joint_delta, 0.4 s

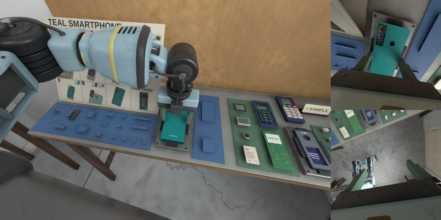R joints 63 131 -5 124 136 -93 22, 286 -408 286, 0 0 -100, 0 -100 0, 110. L joints 129 23 -99 101 -87 83 -97, 494 65 38, 1 1 -100, 10 -99 -1, 72. Torso joints 324. Base. Head 16 50. Camera 214 21 417, 62 18 -77, 28 -96 0

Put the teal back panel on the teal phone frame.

L497499498498498498499498
